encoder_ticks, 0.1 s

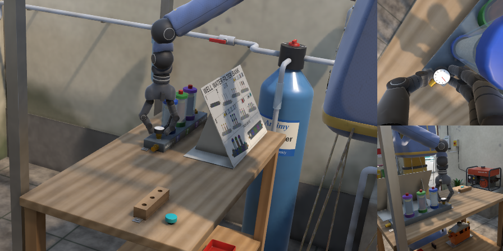R joints 88 36 -118 88 -61 -1 -75, 802 -273 75, 0 -1 -100, -79 -61 1, 32, tips 0 -26 177, 15 28 178, -15 28 178. Torso joints 881. Base. Camera -21 1427 798, 36 -87 -35, -91 -41 8
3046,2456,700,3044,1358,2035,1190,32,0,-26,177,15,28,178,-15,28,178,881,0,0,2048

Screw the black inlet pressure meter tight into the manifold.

3028,2466,737,3043,1334,2021,1444,15,0,-14,172,15,17,175,-15,17,175,878,0,0,2048
